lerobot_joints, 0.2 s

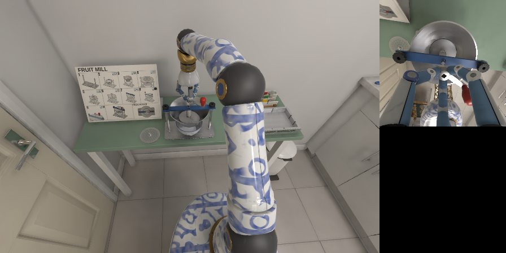R joints -2 37 15 67 -10 77 129, 602 97 1049, 0 -1 -100, -40 -92 1, 15, tips 0 -14 145, 15 9 146, -13 9 146. Torso joints 528. Base. Head -5 50. Camera 17 144 1549, 64 -6 -77, -9 -100 0
{"j1.pos": -1.8, "j2.pos": 36.9, "j3.pos": 14.9, "j4.pos": 66.9, "j5.pos": -9.7, "j6.pos": 77.5, "j7.pos": 129.4, "grip.pos": 11, "thumb_x.pos": 0.0, "thumb_y.pos": -13.5, "thumb_z.pos": 145.1, "index_x.pos": 15.1, "index_y.pos": 8.9, "index_z.pos": 146.2, "middle_x.pos": -13.2, "middle_y.pos": 8.7, "middle_z.pos": 145.9, "t1.pos": 528.4, "forward.pos": 0.0, "left.pos": 0.0, "turn_left.pos": 0.0, "pan.pos": -5.1, "tilt.pos": 49.9}

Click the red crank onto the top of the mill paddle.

{"j1.pos": -1.7, "j2.pos": 37.0, "j3.pos": 14.9, "j4.pos": 66.9, "j5.pos": -9.6, "j6.pos": 77.6, "j7.pos": 129.3, "grip.pos": 24, "thumb_x.pos": 1.0, "thumb_y.pos": 16.5, "thumb_z.pos": 123.2, "index_x.pos": -24.9, "index_y.pos": -14.1, "index_z.pos": 107.2, "middle_x.pos": 25.7, "middle_y.pos": -13.7, "middle_z.pos": 109.9, "t1.pos": 528.4, "forward.pos": 0.0, "left.pos": 0.0, "turn_left.pos": 0.0, "pan.pos": -5.0, "tilt.pos": 50.0}
